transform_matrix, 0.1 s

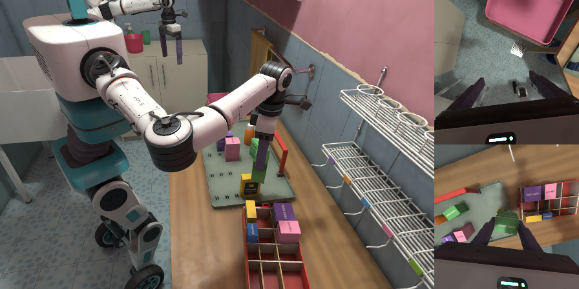R 322 -536 186, 0 0 -100, -83 -55 -1, 62. L 521 257 226, 0 0 -100, 0 -100 0, 128. Base. Camera -160 -888 687, 52 60 -61, 76 -65 2
right matrix: 0.551 -0.835 0.005 0.322 -0.835 -0.551 0.003 -0.536 0.000 -0.005 -1.000 0.186; gripper: 0.062
left matrix: 1.000 0.001 0.000 0.521 0.001 -1.000 -0.001 0.257 0.000 0.001 -1.000 0.226; gripper: 0.128
base: 0.000 0.000 0.000

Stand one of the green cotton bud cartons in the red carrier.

right matrix: 0.655 -0.756 0.001 0.293 -0.756 -0.655 -0.002 -0.580 0.002 0.001 -1.000 0.185; gripper: 0.059
left matrix: 1.000 0.002 0.000 0.521 0.002 -1.000 0.000 0.257 0.000 0.000 -1.000 0.226
